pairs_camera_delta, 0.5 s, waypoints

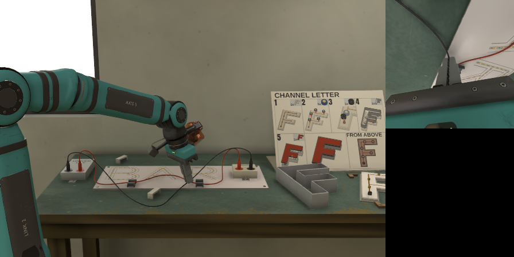R -14 159 1442, 24 90 37, -56 -18 81, 2. Camera 533, 0 -97 -24

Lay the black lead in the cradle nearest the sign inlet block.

position x=+26 y=-7 z=+30 rotation rx=+7.9 ry=+24.0 rz=-10.8 grip=-2
